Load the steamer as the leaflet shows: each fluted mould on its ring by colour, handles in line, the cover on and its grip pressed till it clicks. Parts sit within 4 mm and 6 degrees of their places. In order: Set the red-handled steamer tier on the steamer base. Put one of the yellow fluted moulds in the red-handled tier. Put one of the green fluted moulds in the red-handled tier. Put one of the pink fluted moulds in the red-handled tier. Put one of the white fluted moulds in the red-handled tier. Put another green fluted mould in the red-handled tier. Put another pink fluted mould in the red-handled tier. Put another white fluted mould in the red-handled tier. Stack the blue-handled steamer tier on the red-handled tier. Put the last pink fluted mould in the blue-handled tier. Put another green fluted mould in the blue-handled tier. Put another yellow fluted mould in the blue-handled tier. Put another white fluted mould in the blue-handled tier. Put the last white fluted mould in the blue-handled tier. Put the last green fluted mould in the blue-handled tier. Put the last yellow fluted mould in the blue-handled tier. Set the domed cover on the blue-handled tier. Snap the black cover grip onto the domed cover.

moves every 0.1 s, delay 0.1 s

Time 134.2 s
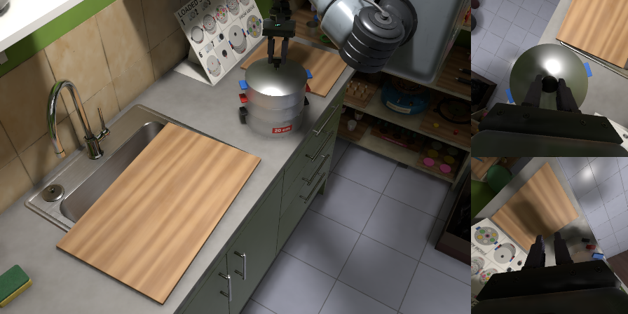C548 R566715615500600500555500417022e630621640 L527723553495589454403508524030e522618524

L500508500
L500510500
L500500500500500500500
L500500499501500500500
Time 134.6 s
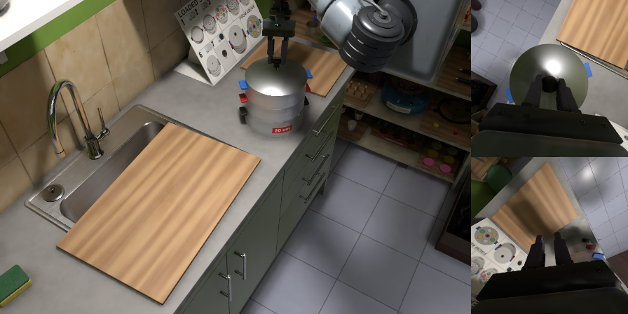C548 R565715615500600500555500417022e629620640 L527723553496588453403508524030e522620524

hold
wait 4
L500501500
L500502499
L500503499
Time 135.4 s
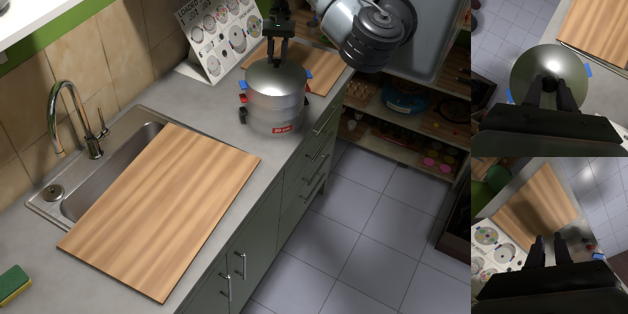C548 R566715615500600500555500417022e630621640 L527723553496588454403508524030e521620524

hold
hold
L500503499501501501500
hold
hold
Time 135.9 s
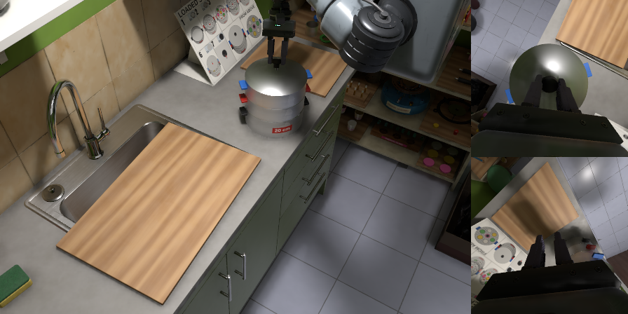C548 R566715615500600500555500417022e629621640 L527723553495589454403507524030e521620524

L500504500
L500503499
hold
hold
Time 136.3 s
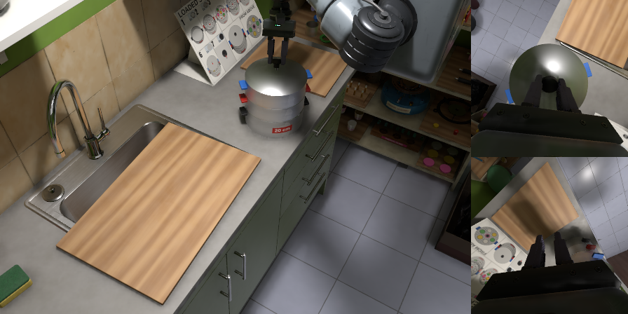C548 R566715615500600500555500417022e629621640 L527723553495589454403507524030e521620524

L500502498
L499502498
L498502499
L498503500
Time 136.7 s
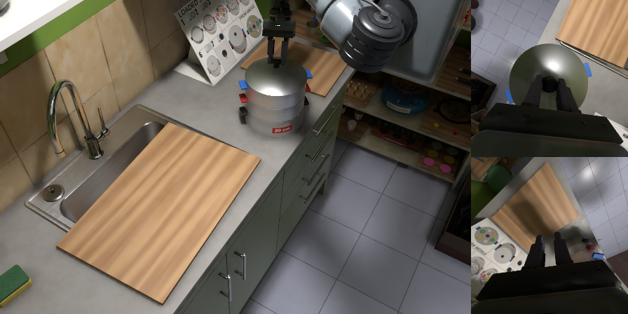C548 R566715615500600500555500417022e630621640 L527723553495589454403507524030e521619523

L498503500500500500500
hold
L498504501
L499504502
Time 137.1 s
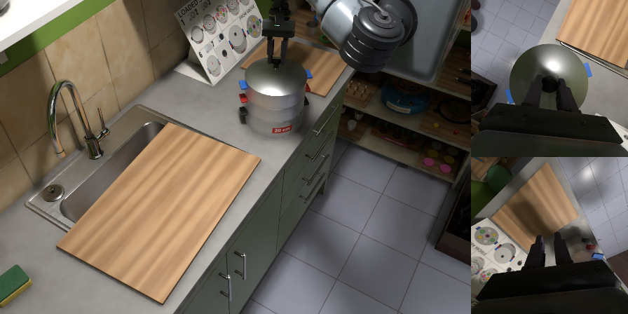C548 R566715615500600500555500417022e630621640 L527723553496588454403508524030e521620524

hold
L501504502
L502504502
L502503501
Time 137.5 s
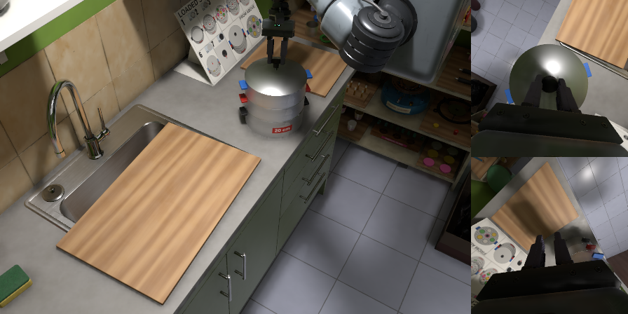C548 R565715615500600500555500417022e629621640 L527723553495588453403507524030e522620524

L502502499
L502502498
L501501497
L500501497
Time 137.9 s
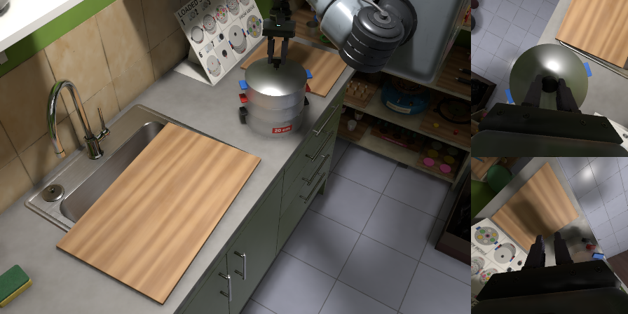C548 R566715615500600500555500417022e630621640 L527723552495589454403507524030e521620523

L500502498
hold
L500502500
L500503499
